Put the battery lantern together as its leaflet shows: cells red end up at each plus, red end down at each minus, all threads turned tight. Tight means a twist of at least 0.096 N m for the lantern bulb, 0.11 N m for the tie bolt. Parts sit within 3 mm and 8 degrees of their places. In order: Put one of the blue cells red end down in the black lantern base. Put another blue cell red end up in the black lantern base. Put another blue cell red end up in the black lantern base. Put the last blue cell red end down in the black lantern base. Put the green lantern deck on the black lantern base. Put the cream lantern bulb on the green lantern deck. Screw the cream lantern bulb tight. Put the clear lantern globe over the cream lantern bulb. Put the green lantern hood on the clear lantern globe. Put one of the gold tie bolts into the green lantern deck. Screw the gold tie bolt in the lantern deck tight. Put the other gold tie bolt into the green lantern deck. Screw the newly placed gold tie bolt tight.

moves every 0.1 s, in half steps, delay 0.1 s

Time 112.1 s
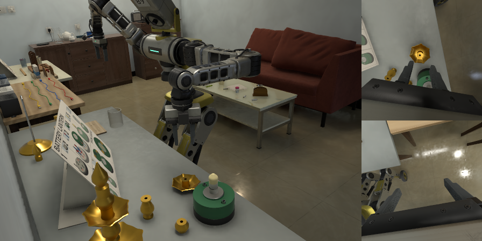C524 R371591698500600500439500580110e396507637 L494617462500600499600500505042e555563500

L436498613503502500540
L433498610503502500540
L432500608503502500540
L432500608503502500533
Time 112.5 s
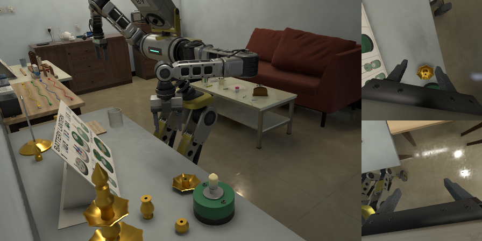C524 R371591698500600500439500580110e396507637 L478616489500600499600500503082e550564497

Re500500500 L432500608500502500500e429500463
L431500606500504500500
L429500603
L428502606503502500500
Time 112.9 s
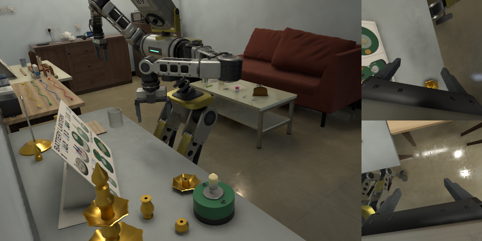C524 R371591698500600500439500580110e396507637 L465616509500600499600500501104e537564490

L428502606503502500500e368498477
L430500605
L429500603501502502500
L429502603501504502500
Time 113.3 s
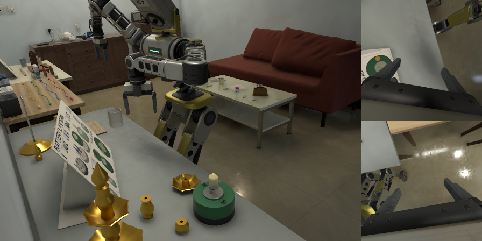C524 R371591698500600500439500580110e396507637 L449616532501600499600499500104e507564485

L429506603
L427510604501502502500
L426516603503504500500e377502566
L428522601503504500500e392510573
